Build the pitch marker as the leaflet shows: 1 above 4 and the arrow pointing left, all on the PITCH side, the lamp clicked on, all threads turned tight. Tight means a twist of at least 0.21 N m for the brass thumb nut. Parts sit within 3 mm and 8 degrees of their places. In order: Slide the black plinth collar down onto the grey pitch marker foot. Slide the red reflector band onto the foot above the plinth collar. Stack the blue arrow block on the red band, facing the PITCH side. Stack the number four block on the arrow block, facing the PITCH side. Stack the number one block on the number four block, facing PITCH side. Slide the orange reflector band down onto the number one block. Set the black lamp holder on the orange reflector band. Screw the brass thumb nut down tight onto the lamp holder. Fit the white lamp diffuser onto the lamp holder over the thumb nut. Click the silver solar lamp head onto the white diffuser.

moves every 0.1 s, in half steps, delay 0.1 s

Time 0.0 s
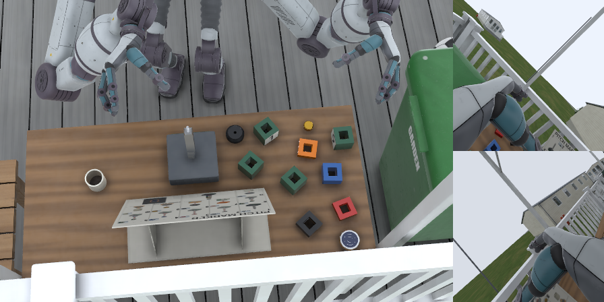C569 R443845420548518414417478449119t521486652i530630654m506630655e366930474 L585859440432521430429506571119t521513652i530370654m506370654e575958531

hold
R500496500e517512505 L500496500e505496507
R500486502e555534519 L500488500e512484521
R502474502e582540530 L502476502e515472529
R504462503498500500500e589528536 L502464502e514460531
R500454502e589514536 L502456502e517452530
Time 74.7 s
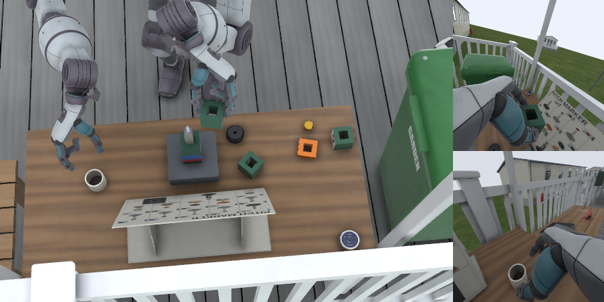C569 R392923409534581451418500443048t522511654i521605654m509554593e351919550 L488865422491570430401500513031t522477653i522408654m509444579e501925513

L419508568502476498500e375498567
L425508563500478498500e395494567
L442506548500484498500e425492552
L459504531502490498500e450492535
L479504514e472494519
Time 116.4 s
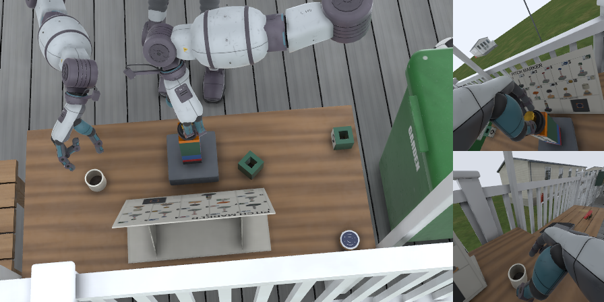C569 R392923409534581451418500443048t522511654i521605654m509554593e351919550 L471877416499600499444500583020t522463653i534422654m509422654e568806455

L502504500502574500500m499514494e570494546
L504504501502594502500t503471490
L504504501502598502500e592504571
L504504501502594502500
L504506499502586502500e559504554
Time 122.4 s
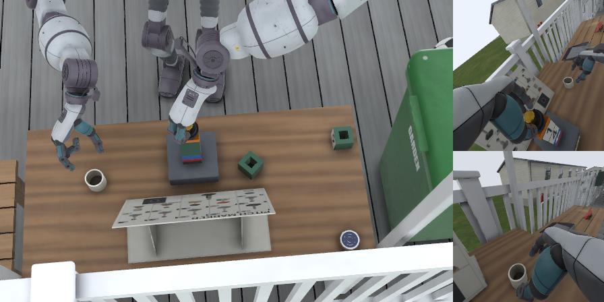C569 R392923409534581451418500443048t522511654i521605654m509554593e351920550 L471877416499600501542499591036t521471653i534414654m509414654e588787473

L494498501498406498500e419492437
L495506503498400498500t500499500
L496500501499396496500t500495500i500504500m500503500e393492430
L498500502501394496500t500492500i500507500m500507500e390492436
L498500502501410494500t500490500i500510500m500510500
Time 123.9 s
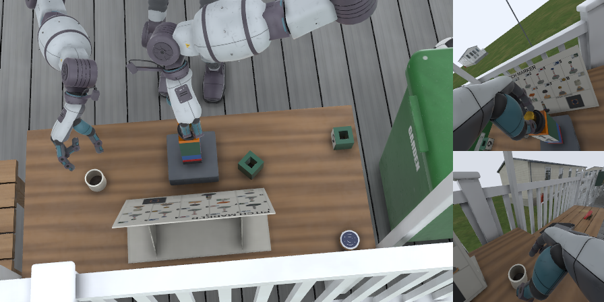C569 R392922409534580451418500443048t522511654i521605654m509554593e351919550 L471877416501600501464500593019t522462653i534423654m509422654e569789458

L504500499500598502500t501473491i498512496e589516566
L504502499499590504500t501474491m500511496
L504502499501580504500t501475491m500510496e554504549
L504502499502572502500t500476492i498511496e534488535
L502502498502566502500t500477492e520482524
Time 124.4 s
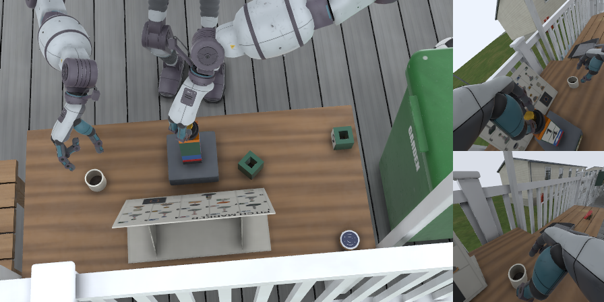C569 R392923409534581451418500443048t522511654i521605654m509554593e351919550 L471877416501600500547499588019t522462653i534423654m509422654e589791473

L503502496502560502500
L503502496502554502500
L503502496502552502500t500475491i498512496
L501502496502554502500e505544493
Re502496502 L500502498502556500500e508572489
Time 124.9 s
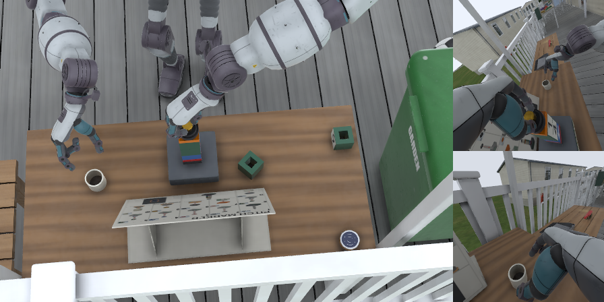C569 R392923409534580451418500443048t522511654i521605654m509554593e351920550 L471877416501600500586500550019t522462653i534422654m508422654e592789476

L500502498502556500500e503578486
L500502498502558500500
L500502498502568500500t500474491i498513496m500512495
L498502498502576500500e459530459
L498504498502584500500
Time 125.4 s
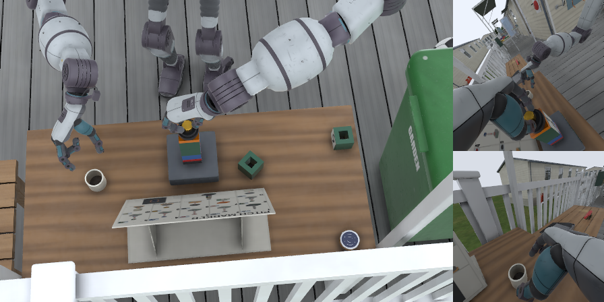C569 R392923409534581451418500443048t522511654i521605654m509554593e351920550 L471877416500600499600500497019t522461653i534422654m509422654e590805471

L498504500502594498500e430520441
L498502500502600498500e417510437
L496502499502602498500
L496502501502604498500e406504441
L496502501503604496500e404486447
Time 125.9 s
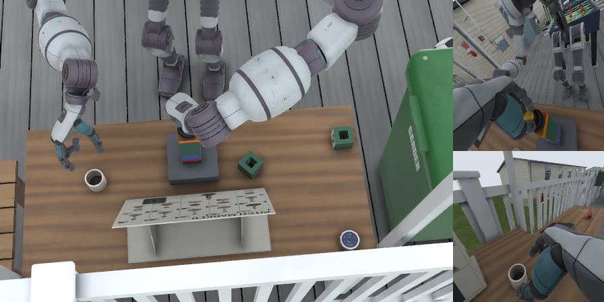C569 R392923409534581451418500443048t522511654i521605654m509554593e351919550 L471877415499600499563500422019t521462653i534423654m509422654e573810457

L496502501501604496500e405474453
L495502503501604496500
L497500504500596498500t500486496i499507498m500507498e426464471
L497500504500578498500t500499500i500501500m500501500e442442483
L497500504501552496500t499500500i500499500m500499500
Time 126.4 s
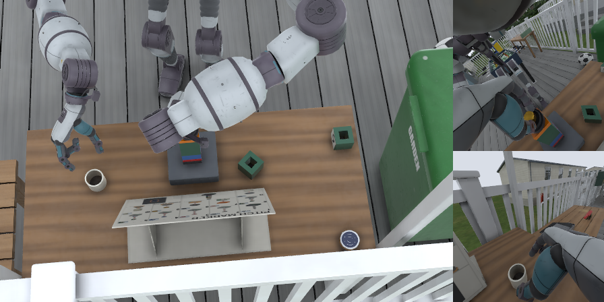C569 R392923409534581452418500443048t522511654i521605654m509554593e351919550 L471877415499600500474500403019t521462653i534423654m509422654e552805447

L498500502500524498500t499500500
Li500499500m500498500
Lt499500499i500499500m500498500
L500500502t500503499i500496500m500495500
Lt500506499i500493500m500494500e496494499
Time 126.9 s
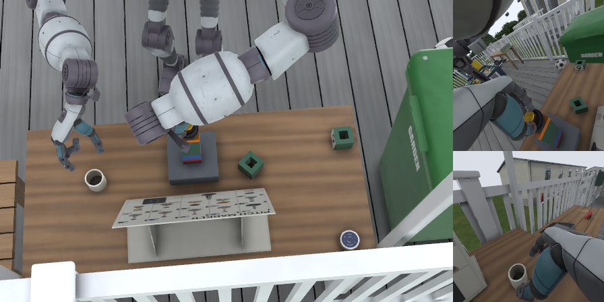C569 R392923409534581451418500443048t522511654i521605654m509554593e351919550 L471877415500600500452500412024t521465653i534421654m509420654e547800445

Lt500506500
Lt500503500
L502502500500498500500
L500500500500480500500
L500500500500456500500e519506506
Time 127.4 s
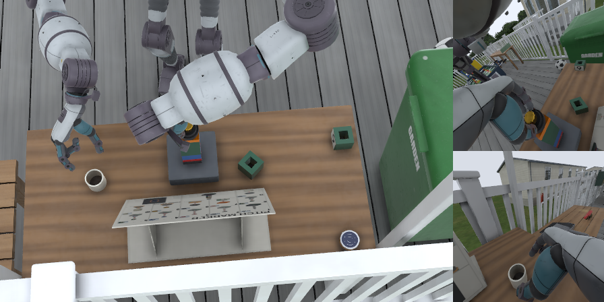C569 R392923409534581451418500443048t522511654i521605654m509554593e351919550 L471877416500600500453500412036t521471653i534414654m509414654e547799445

L502502498500430500500t500500501
L502500498500408500500m500500501e557510521
L502500498500398502500e572504530
L504500499500398502500e584498541
L504500501500398502500
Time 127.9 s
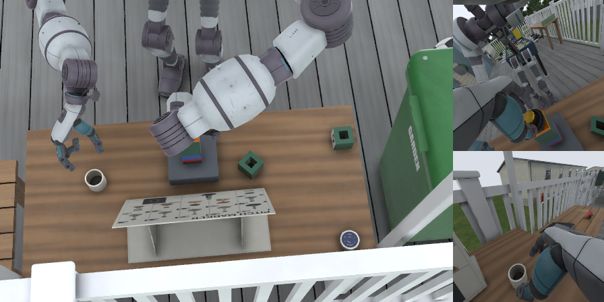C569 R392923409534581451418500443048t522511654i521605654m509554593e351919550 L471877416501600500519500402037t521471653i534414654m509414655e558801450

L502498500497398504500e593496555
L502500500497398504500
L502498500499398504500e587486564
L502498500499404504500e576476562
L502498500497412504500e559466554
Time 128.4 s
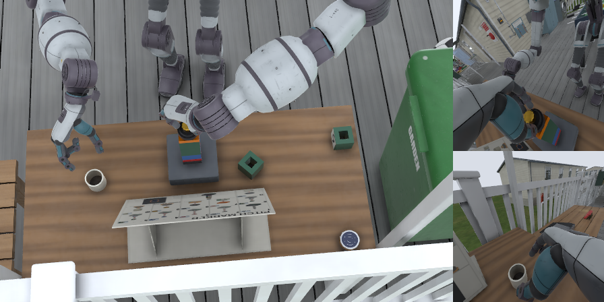C569 R392923409534580451418500443048t522511654i521605654m509554593e351919550 L471877415502600501591498459036t521471653i534414654m509414655e580799463

L502498502497424504500
L500496502497436504500e528456536
L500500502497444504500
L500500500496448501500e502438521
L502500500498450500500e495448513
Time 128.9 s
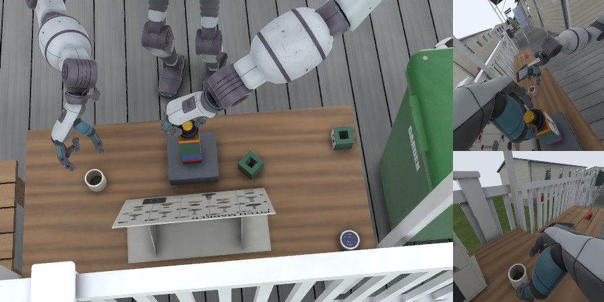C569 R392923409534580451418500443048t522511654i521605654m509554593e351919550 L471877416500600501597499526036t521471653i534414654m509414655e589788473

L500498502498452500500e504478511
L500502502498452500500e513514507
L500500500498452500500e518534503
L500500500498450500500e513552496
L498500500498440500500e513572488
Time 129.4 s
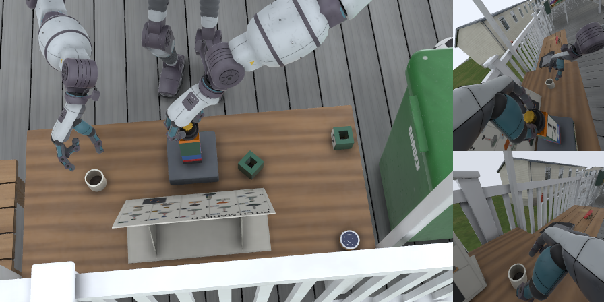C569 R392923409534581451418500443048t522511654i521605654m509554593e351919550 L471877416500600501575499566036t521471653i534414654m509414655e590785476

Re500502500 L500500500498428500500e496566479
L500500500498420500500
L498498502496414497500
L496498501497408495500e423492436
Re498498500 L496500501499402496500e408486431
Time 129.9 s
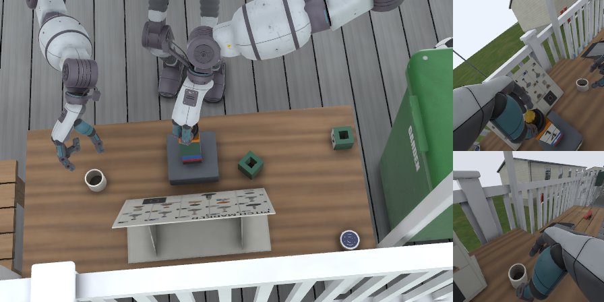C569 R392923409534581451418500443048t522511654i521605654m509554593e351919550 L472877416499600501517499599036t521471653i534414654m509414655e587797469

L498500500499398496500t501496500i500502500m500504500
L496496499499398496500t501493500i500506500m500507500e395496435
L497508504501406496500i500509500e401498444
L498500502501424494500t500495500i500505500m500506500e418488460
L500498502501446494500t500500499i500505500m500505500
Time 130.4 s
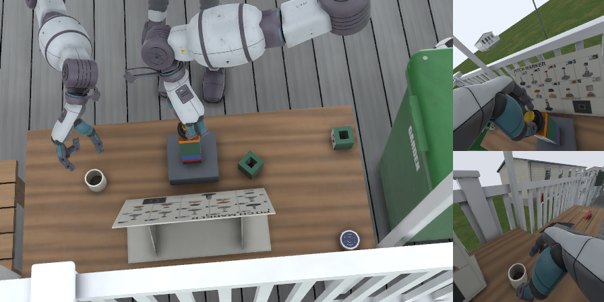C569 R392923409534581451418500443048t522511654i521605654m509554593e351919550 L471877416498600500427499568024t521465654i534420655m509420655e560795451

L500498500501474496500t501491498i499504499m500505498
L500500500500502498500t502479494i498510497m499509495
L500500502500530498500t503471491i498512496m499512494
L500500502500556498500t502479494i498509497m499509496e539482522
L502498500502580500500t502478493i498510497m500509496
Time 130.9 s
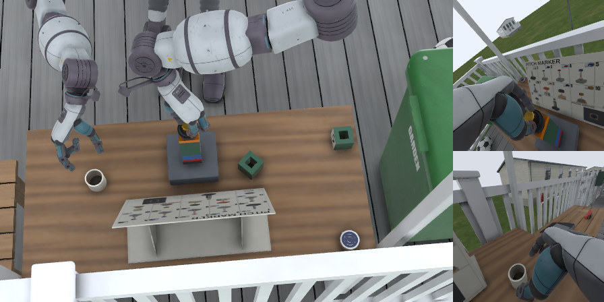C569 R392923409534581451418500443048t522511654i521605654m509554593e351919550 L471877416500600500422500562020t521463653i534422654m509423654e558795451

L504500501502596500500t503477492i498511496m500511495e592490553
L504500501500602502500t503475491i498512496
L504500499500602502500e603508569
L502500498502598502500t502476492
L502500498502592502500t502475491e579510562
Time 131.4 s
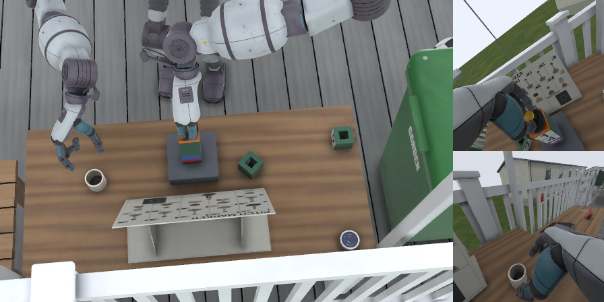C569 R392923409534580451418500443048t522511654i521605654m509554593e351919550 L471877416501600500495500600019t522462653i534422654m509423654e579793464

L502500498501584504500
L502500498501576504500
Re500500500 L502500498502570502500e527498528
L502502498502564502500
L502502498502558502500
